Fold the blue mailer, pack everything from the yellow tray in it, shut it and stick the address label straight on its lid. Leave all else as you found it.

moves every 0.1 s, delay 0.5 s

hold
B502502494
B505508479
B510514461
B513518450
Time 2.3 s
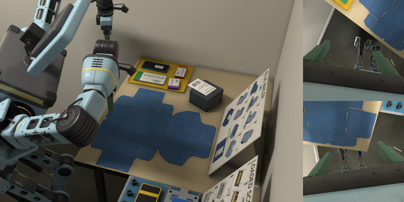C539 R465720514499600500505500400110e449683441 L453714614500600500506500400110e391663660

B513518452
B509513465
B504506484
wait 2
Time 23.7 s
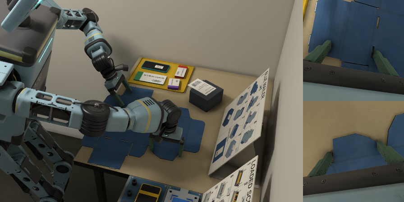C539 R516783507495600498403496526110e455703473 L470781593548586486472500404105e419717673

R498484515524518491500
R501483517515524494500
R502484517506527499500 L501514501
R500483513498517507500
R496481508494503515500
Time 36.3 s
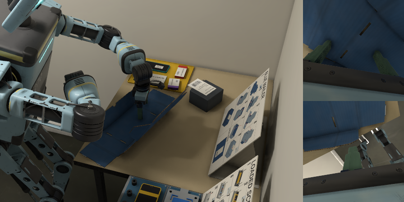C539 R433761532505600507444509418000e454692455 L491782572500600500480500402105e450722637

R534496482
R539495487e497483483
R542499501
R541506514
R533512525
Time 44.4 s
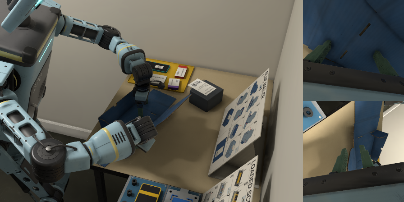C539 R483751488477584550417456534031e431696420 L492782572500600500480500402105e450722637

R490502508490476486500
R490502508490476485500
R492504509490476485500
R495505510491476486500
R498506511491476486500
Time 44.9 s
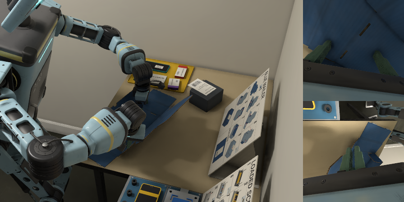C539 R477751486486596525401486497000e430691419 L492782572500600500480500402105e450722637

R502507511490476485500
R506507511491477485500e509498509
R509508511491477486500
R509508509492481488500
R506505505496490494500
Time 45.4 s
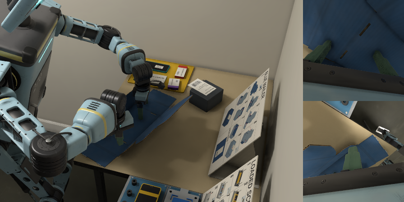C539 R472753491506600505412508454000e433690421 L492782572500600500480500402105e450722637

hold
hold
R509516502500500500500
R518531504
R519540503
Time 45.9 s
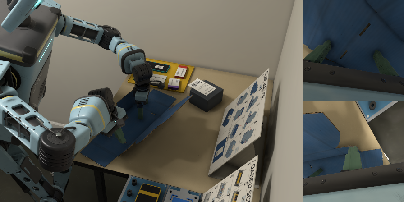C539 R475757497532595497442517420000e437690425 L492782572500600500480500402105e450722637

R513536502
R492522511
R473504522
R467495533
R473497539
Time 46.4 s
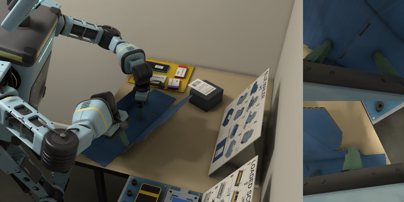C539 R478763498533594496444517419000e439694428 L492782572501600500480500402105e450722637

R492496541e520503534
R504503542
R515511537
R522516530
R528516519
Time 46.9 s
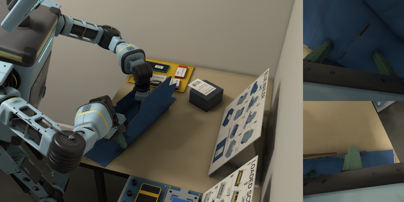C539 R473771505534594496444517419000e442700434 L492782572501600500480500402105e450722637

R529516509
R522513501
R512506499
R493485509
R478465518501502500500 L498509500
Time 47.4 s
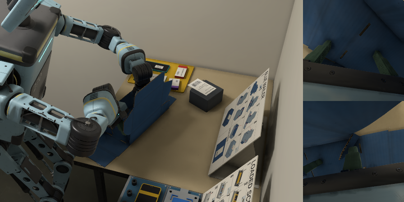C539 R476774525533594496444516419000e450704452 L492782572501600500480500402105e450722637

R477463517503512502500 L498500500
R484471508504524504500 L499490501
R488476501505529505500 L503481502
R487477499506529505500 L507478503500501500460
R484482494506530505500 L508479504499503500460
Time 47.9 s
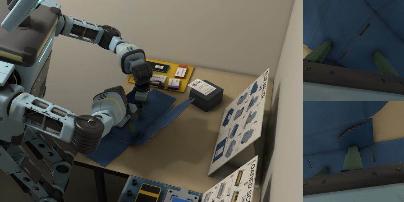C539 R483776528533594497444517419000e452705457 L492782572500600500480500402105e450722637

R482486490505530505540 L508480505499506500460
R480491488505529505540 L505481508499507501500
R479496486505529505540 L503482511499507501500
R479503484505529505540e493504482 L501483514498507501500
R480508485506529505540e493500480 L499485515498507501460
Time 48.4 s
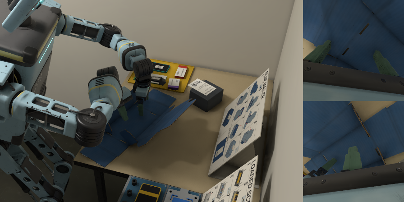C539 R474760533525597493416518448000e453702460 L493776573500600500480500402105e451719638

R483514486506530505540e490507480 L498486517499507501460
R486519486505530505540 L497488518499507500460
R490522488505529505530 L495489519499507500460
R492527491505527504500 L492492519499507501464
R495541494504518503500 L489495518499507501500
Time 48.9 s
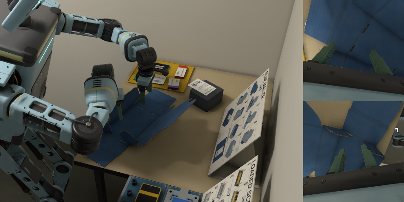C539 R463755526512599492401512502047e451705454 L495765578499600498468498405079e452714642

R497552496 L487499518498507501500
R499541498 L486502517498507501500e487495520
R499521500 L485503517499507501500
R500511500 L484504517499507501500
R500510500 L484505516499507501500
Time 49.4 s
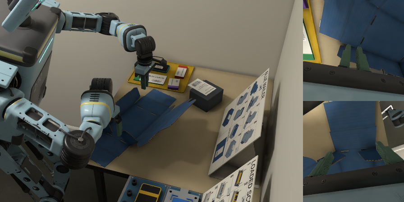C539 R456765520501600499416501554105e444713444 L493759587498600496456495410007e448710651

R500510500 L484505516
R500513500 L485505514
R500514500 L492503509
hold
hold
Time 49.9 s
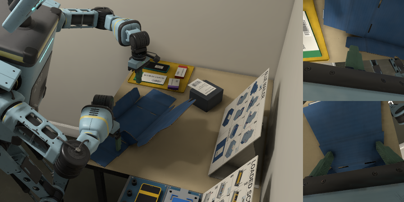C539 R455783518499600500419499558105e439721443 L485759597496600493445492417000e440708662

hold
hold
hold
R500514500
L502500501
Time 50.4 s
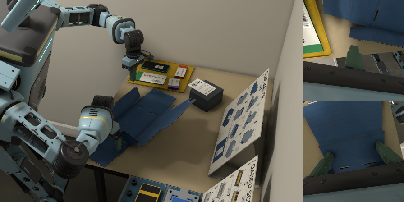C539 R455783518500600500419500558105e439721443 L479761602495600493442492419000e435707667

hold
L502500500
hold
L502500500
L499504501
L494511503
L493520503
L497528502
L510526494
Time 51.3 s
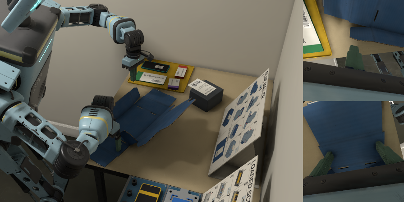C539 R455783518500600500419500558105e439721443 L479761602495600493442492419000e435707667

L527513482
L536500472
L533494467
L521497463e524502469
L507503459
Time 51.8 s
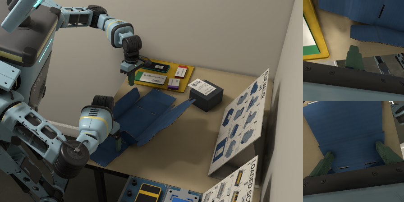C539 R455783518500600500419500558105e439721443 L477770603495600493442492419000e432710668

L494509459
L483515465
L475516476
L469515487
L470516496
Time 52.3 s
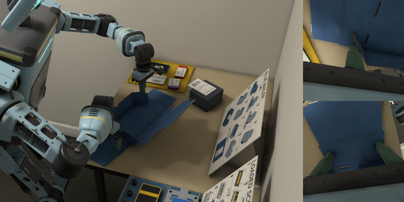C539 R455783518500600500419500558105e439721443 L490770587495600493442492419000e445714653

L479511502
L496494498
L514472487
L529454483498500499500e522479484
L534450491495500497500
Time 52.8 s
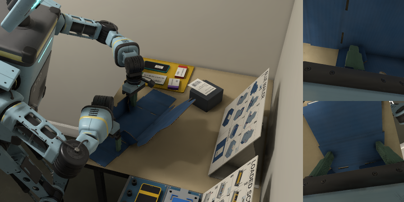C539 R455783518500600500419500558105e439721444 L478777573495600493442492419000e447720645

L542460501493500495500
L554476507492500494500
L562491506491500494500
L566500502490500493500
L566506498491499492500
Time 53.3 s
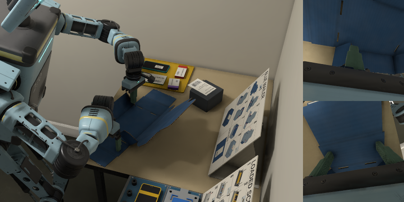C539 R455783518500600500419500558105e439721443 L483764569497600491442491419000e450717643

L565510495492499493500
L550510495494500495500
L526507497
hold
hold
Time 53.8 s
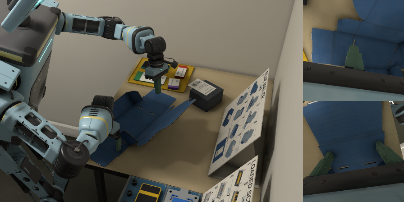C539 R455783518500600500419500558105e439721443 L512756570508597475440485421000e454711640

hold
hold
hold
L501503500
hold
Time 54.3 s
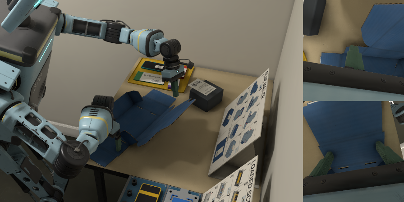C539 R455783518500600500419500558105e439721443 L529758569513594469440483422000e458711630

hold
hold
L505516494e500501494
L507530489
L507537487500500500500
L504534491
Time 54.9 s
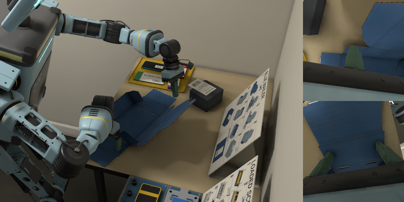C539 R455783518500600500419500558105e439721443 L529759569513594469440483422000e458711630

L489519506
L472502520
L461493523
L457494515
L459497498
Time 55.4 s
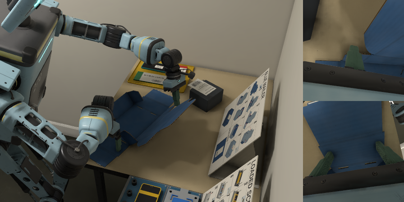C539 R455783518500600500419500558105e439721444 L531770565513594469440483422000e459714624

L462501484e491504513
L468511474
L478517471
L489521468
L501519470
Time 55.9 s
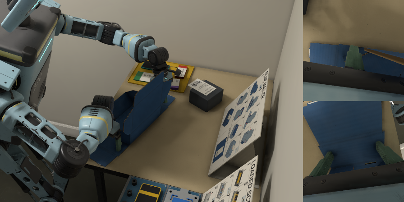C539 R455783519500600500418500557105e439721443 L514769571514594469440483422000e451718639

L506515478
L505509488
L492490503500501500500
L478471515501503500500
L480469517503512500500
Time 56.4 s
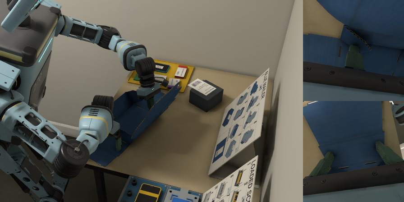C539 R455783519500600500418500557105e439721444 L502775557514594469440483422000e449723638

L489479511505523502540
L495485507506528503540
L497485506506529502540
L498485506506530502540
L499485506506529502540e512481492
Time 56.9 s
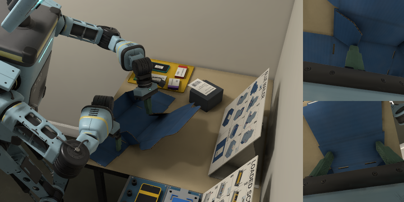C539 R455783519500600500418500557105e439721444 L497770557513594469437484424000e449723637

L500484506506529502540
L501485507506529502540
L504488507506529502530
L508490509506529502500
L512495509506529502500
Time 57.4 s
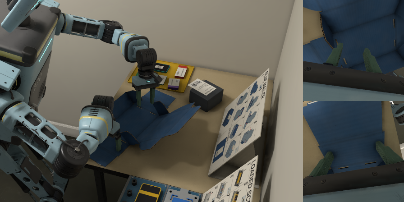C539 R455783519500600500418500557105e439721444 L494761560496597478407488464058e454715637

L515500508506529502500
L516505507506529502500
L517506507505528501500
L515507506504521501500
L513505505503512500500
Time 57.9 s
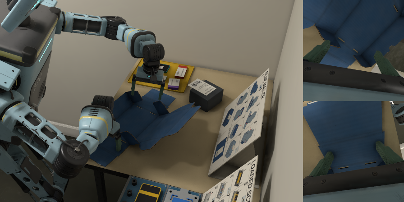C539 R455783519500600500418500557105e439721444 L496754565485599494402486516110e459706631

L508504503501505500500
L504502502
hold
hold
L504510499
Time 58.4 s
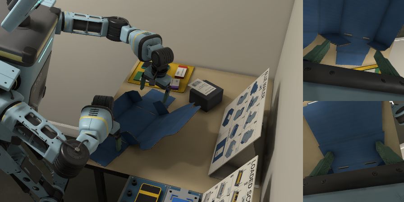C539 R455783519500600500418500557105e439721444 L504756568483598511420479556110e463702622

L506518498500499500500
L506521498
L505518499500499500500
L498511504
L489506509e497501516
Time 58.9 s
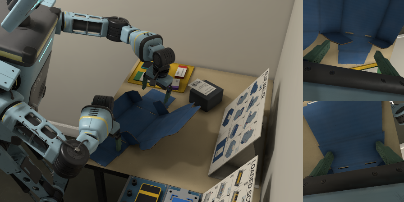C539 R455783519500600500418500557105e439721444 L505757569484598512421480558110e463702620

L484505513
L482506514
L482508514
L483510514503500504500
L484512513504500505500
